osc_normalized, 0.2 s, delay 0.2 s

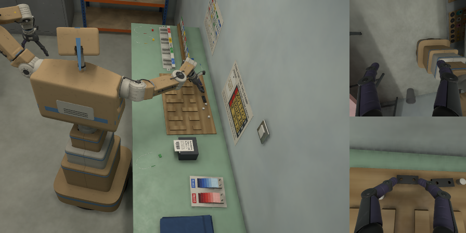R 501 -658 36, 17 -59 -79, -96 -28 0, 45, tips 0 -31 146, 0 30 147. L 290 413 234, 0 0 -100, 0 -100 0, 126, tips 0 75 146, 0 -74 147. Base. Camera -977 -474 1528, 62 -2 -79, 16 -98 15

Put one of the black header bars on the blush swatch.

[-0.001, 0.001, -0.004, 0.000, 0.000, 0.000, 0.28, 0.000, 0.000, 0.000, 0.000, 0.000, 0.000, 0.000, 0.000, 0.000, 0.000, 0.000, 0.000, -1.00, 0.000, 0.000, 0.000, 0.000, 0.000, 0.000, 0.000, 0.000, 0.000]
